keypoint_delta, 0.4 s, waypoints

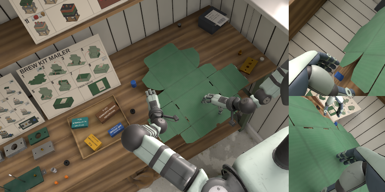R 181 1167 608, -26 95 18, -77 -32 56, 81, tips 12 -9 103, 18 88 105, 3 88 105, -10 89 102. L -96 1120 644, -13 80 58, 18 60 -78, 60, tips 13 -3 104, 18 -76 106, 3 -76 105, -10 -77 102. Base. Camera 2030, -11 85 51, 99 13 0

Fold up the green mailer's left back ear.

R499502500497499503504501498t500500500i500501500m500500500r500499500 L496530511499494518507476517t500500500i500500499m500500500r500500500 B500500500
